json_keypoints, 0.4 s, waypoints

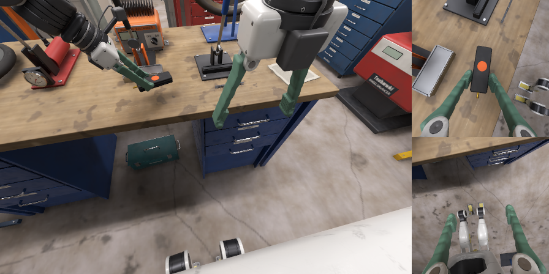R 408 -146 1042, 0 0 -100, 0 -100 0, 124. L 707 91 942, 19 -47 -86, -96 -27 -7, 41. Camera 234 -15 1254, 54 -12 -83, -21 -98 0
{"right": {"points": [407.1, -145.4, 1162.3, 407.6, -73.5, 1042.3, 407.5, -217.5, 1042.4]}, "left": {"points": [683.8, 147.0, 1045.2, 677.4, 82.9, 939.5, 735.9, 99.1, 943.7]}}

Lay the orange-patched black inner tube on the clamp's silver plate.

{"right": {"points": [407.4, -145.1, 1162.3, 407.9, -73.2, 1042.3, 407.8, -217.2, 1042.4]}, "left": {"points": [772.7, 211.0, 1038.6, 765.9, 150.9, 931.4, 820.4, 152.8, 941.1]}}
